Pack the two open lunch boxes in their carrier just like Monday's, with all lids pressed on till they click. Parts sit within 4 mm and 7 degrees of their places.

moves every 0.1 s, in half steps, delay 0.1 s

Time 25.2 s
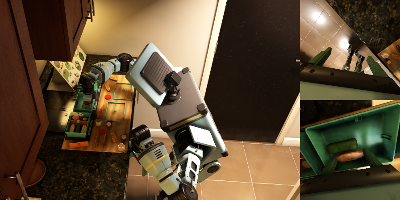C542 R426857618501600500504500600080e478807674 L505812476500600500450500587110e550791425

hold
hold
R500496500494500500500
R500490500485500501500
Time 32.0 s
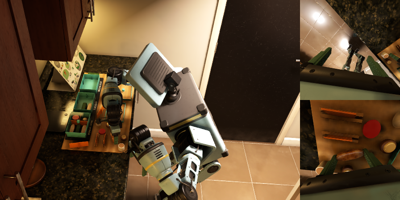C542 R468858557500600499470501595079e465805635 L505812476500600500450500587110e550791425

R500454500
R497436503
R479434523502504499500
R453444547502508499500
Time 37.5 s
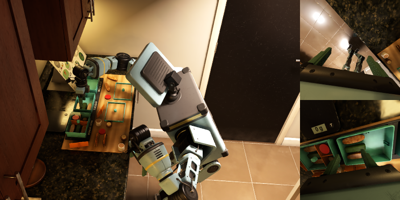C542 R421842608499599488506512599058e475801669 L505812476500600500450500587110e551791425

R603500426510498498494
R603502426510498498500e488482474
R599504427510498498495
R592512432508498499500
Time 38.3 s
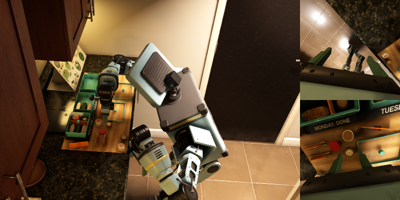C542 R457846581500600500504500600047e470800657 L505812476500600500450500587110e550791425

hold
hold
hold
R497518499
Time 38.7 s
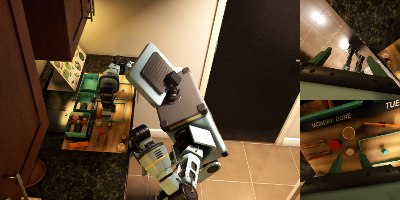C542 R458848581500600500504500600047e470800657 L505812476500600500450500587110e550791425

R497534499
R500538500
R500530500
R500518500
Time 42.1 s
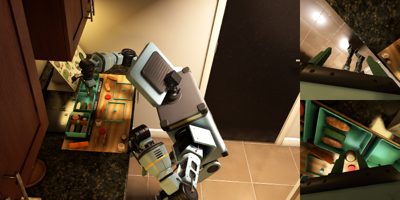C542 R424842633501600499441501581036e483802681 L505812476500600500450500587110e551790425

hold
R499500498
R499502498
R499512498502498499500
R498526501
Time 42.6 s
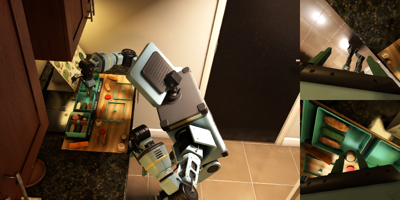C542 R424842633500600499441501581036e483802680 L505812476500600500450500587110e551790425

R498544501500500500500
R500552500
R502544499
R500528500
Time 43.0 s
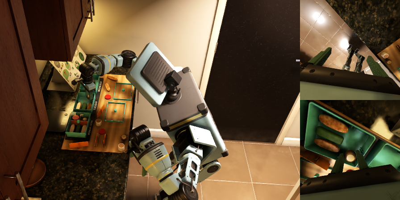C542 R423851633501600500441501581036e483806681 L505812476500600500450500587110e551790425

R500512500
hold
hold
R500500500
R500500500500500500505
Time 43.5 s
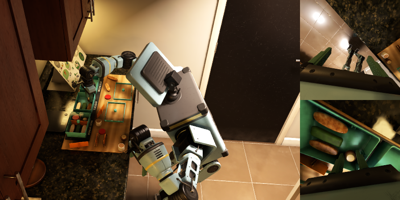C542 R423854633501600500441500581036e483807681 L505812476500600500450500587110e551790425

hold
hold
hold
hold
R500492500
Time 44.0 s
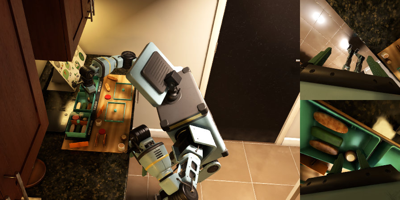C542 R423854633501600500441500581041e483807681 L505812476500600500450500587110e551790425

R500482500
R500466500e497480497
R502456495500498500500e496476495
R510454475500490500500e495482491
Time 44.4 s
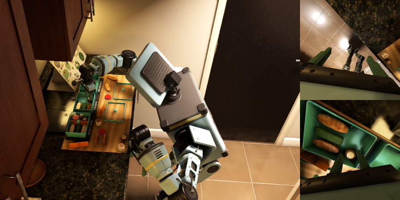C542 R424848633501600500441500580041e483804681 L505813476500600500450500587110e550791425

R520460450500480500503e486480480
R532478420500468500500
R541490397500460500503
R545500390500458500500
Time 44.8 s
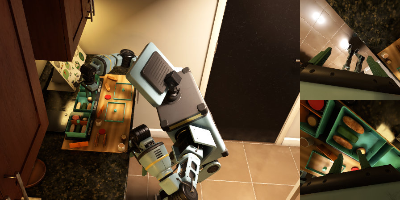C542 R430842617500600500425500566047e479801675 L505812476500600500450500587110e551791425

R545498390500456500500
R547500389500456500500
R546500387500456500504
R546500387500456500500e469494426
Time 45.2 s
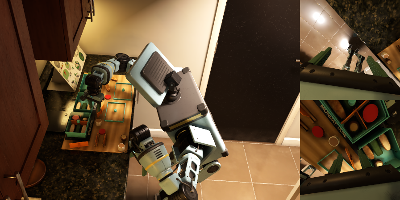C542 R439842593500600500408500538051e472801662 L505812476500600500450500587110e550791425

R545502390499458498500e474490422 Le499498503
R541508397499460498500
R535512410498464501500
R525526440498476501500
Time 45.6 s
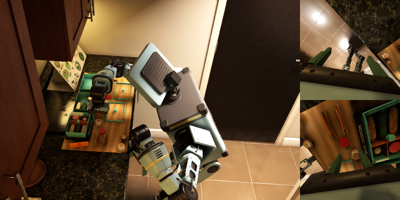C542 R448843571501600500400500509051e466800645 L505812476500600500450500587110e551791425

R512522468498488501503
R505514490
hold
R500500500
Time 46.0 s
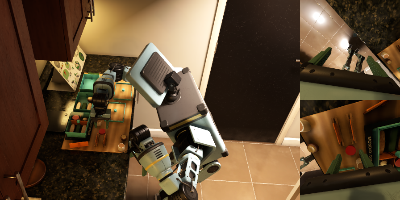C542 R450846567500600500400500504054e466802642 L505812476500600500450500587110e551791425

hold
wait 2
R499510503
R499522503
R499542503
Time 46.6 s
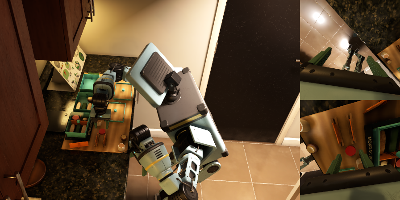C542 R450849567500600500400500504054e466803642 L505812476500600500450500587110e551791425

R499556503
R500550500
R500532500
R502514499
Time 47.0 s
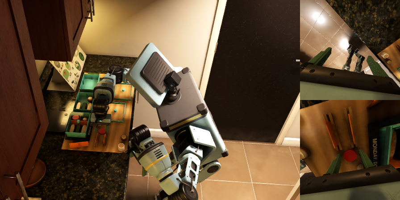C542 R450858567500600500400500504054e466808643 L505812476500600500450500587110e551791425

R500504500
hold
R500500500500500500474
hold
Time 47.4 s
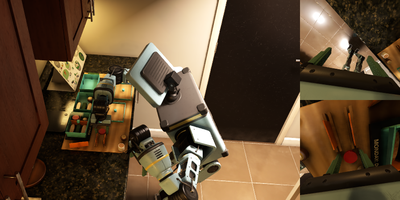C542 R450859567500600500400500504047e466808643 L505812476500600500450500587110e551791425

hold
hold
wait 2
R500488500
R500474500
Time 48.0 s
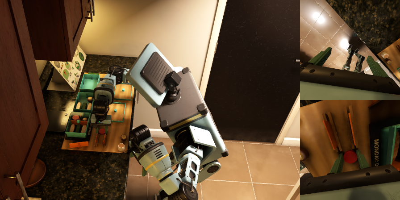C542 R450859567500600500400500504039e466808643 L505812476500600500450500587110e551791425

R500454500
R503438497
R515436484
R533444467
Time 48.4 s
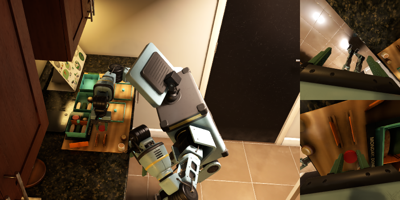C542 R450848567500600499400500504039e466802641 L505812476500600500450500587110e551791425

R554462444
R573480426e498474430
R580492417
R580498417
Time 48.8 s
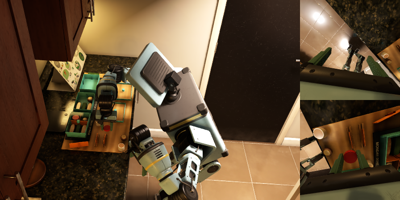C542 R463841554500600500400500504039e465797628 L505812476500600500450500587110e551790425

R574506424
R566510435
R545514456
R525514474
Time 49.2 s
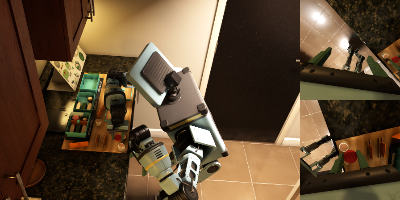C542 R478842538500600500400500504039e467797613 L505812476500600500450500587110e551790425

R509510490
hold
R500500500
hold
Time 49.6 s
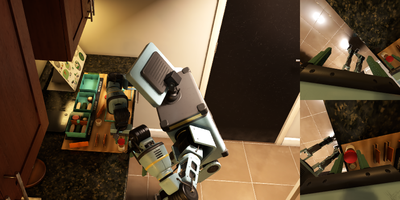C542 R480844536500600499400500504039e467797612 L505812476500600500450500587110e551790425

R500502500
R500510500
R501520502
R501532502
R500538500497500499500
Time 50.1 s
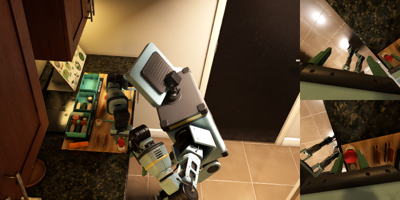C542 R480847536500600499400500504039e467800612 L505812476500600500450500587110e551790425

R500536500
R500530500
R500526500
R499528498
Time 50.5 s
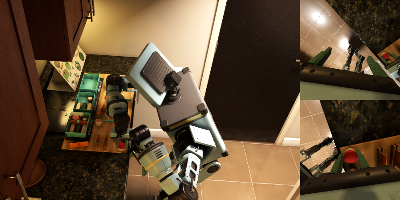C542 R480853536500600498400500504039e466803613 L505812476500600500450500587110e551790425

R499530498
R500528500
hold
hold
R500518500
